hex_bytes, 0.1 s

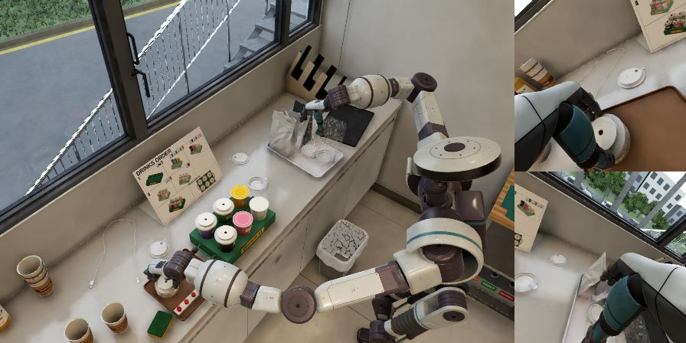R 276 1239 1542, 1 100 0, -57 0 82, 116, tips 21 -10 153, 30 126 155, 6 126 155. L -353 1521 884, 1 100 1, 91 -1 -42, 75, tips 21 -10 153, 29 -106 155, 6 -105 154. Base. Camera 1579, 1 71 71, 100 -1 0

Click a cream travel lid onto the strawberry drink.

8008008008008008000618008008008008008008008008008008008008008008005EF800800800800800800800800800800800800
